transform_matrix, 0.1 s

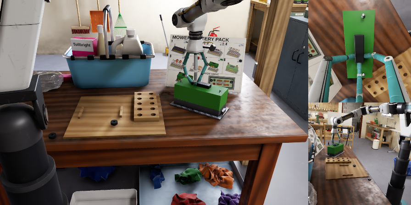R 436 -670 129, -5 -4 -100, -12 99 -3, 25, tips 0 -21 198, 18 10 199, -13 7 198. Base. Camera -524 -159 596, 84 -27 -47, -31 -95 0
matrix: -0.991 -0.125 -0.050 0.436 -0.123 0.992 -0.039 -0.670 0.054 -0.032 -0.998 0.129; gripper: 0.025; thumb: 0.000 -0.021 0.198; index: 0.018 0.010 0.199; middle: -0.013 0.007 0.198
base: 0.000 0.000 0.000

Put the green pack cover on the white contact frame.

matrix: -0.991 -0.125 -0.050 0.436 -0.123 0.992 -0.041 -0.671 0.055 -0.034 -0.998 0.129; gripper: 0.010; thumb: 0.002 0.001 0.191; index: -0.006 -0.014 0.185; middle: -0.003 -0.001 0.194
